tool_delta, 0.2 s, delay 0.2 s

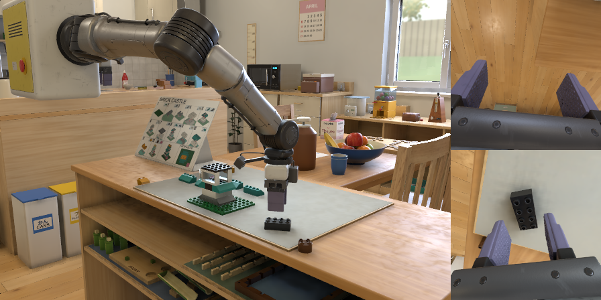R 126 340 1014, 0 100 0, 24 0 97, 47. L -548 80 1932, 0 100 0, 62 0 -78, 94. Base. Camera 413, 0 20 98, 100 1 0

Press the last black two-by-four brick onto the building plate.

R497498524500500499500 L500500500
